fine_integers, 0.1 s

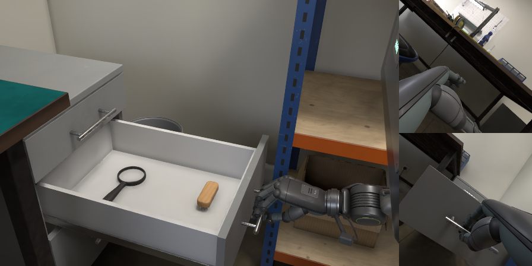R 299 -302 48, 65 0 -76, 76 1 65, 0, tips 20 52 146, 27 64 150, 5 59 148, -16 63 146, -33 69 130. L 362 493 213, 71 -70 -6, -69 -68 -22, 114, tips 18 13 147, 25 -124 148, 5 -124 149, -15 -125 145, -33 -123 122. Camera 202 418 711, 29 -81 -52, -94 -35 2
29911,-30193,4799,18053,18248,6644,0,1960,5171,14624,2657,6413,15047,510,5857,14825,-1584,6304,14569,-3278,6906,13000,36157,49344,21308,17954,-9832,18554,11420,1790,1258,14702,2509,-12407,14843,474,-12448,14911,-1494,-12526,14466,-3343,-12296,12239

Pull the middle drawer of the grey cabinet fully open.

29402,-30307,4989,18167,18192,6652,31,1960,5071,14624,2657,6313,15047,510,5757,14825,-1584,6204,14569,-3279,6802,13000,36117,49352,21325,17956,-9848,18560,11420,1790,1258,14702,2509,-12407,14843,474,-12447,14911,-1495,-12526,14466,-3343,-12295,12239
